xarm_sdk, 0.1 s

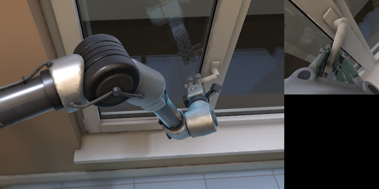R 1041 -342 729, 84 46 -30, -1 -54 -84, 16. Camera 368 -556 1434, 54 37 -75, 56 -83 0
arm.set_servo_cartesian([1041.5, -341.7, 729.3, -109.3, -26.6, -52.6])
arm.set_gripper_position(118)

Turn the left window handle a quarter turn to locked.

arm.set_servo_cartesian([1050.2, -345.4, 715.1, -109.5, -38.0, -52.4])
arm.set_gripper_position(0)
